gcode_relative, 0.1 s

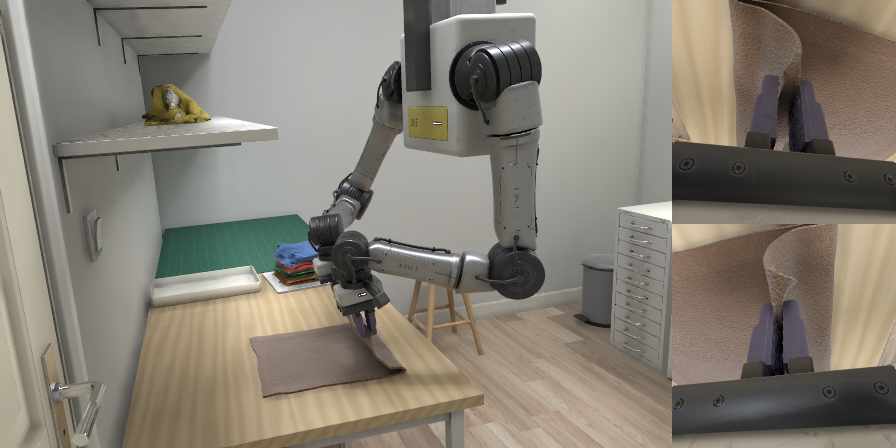R 282 -115 102, -13 0 -99, -99 1 13, 5. L 287 103 102, -14 0 -99, 99 -1 -14, 13. Base. Camera 608 1152 576, -24 -95 -22, -96 26 -6

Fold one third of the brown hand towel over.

T1 G91 G1 X7.0 Y0.3 Z-5.2 A0.1 B2.9 C0.0 S0.0
T2 G91 G1 X7.5 Y-0.4 Z-5.1 A-0.2 B2.8 C0.0 S6.1
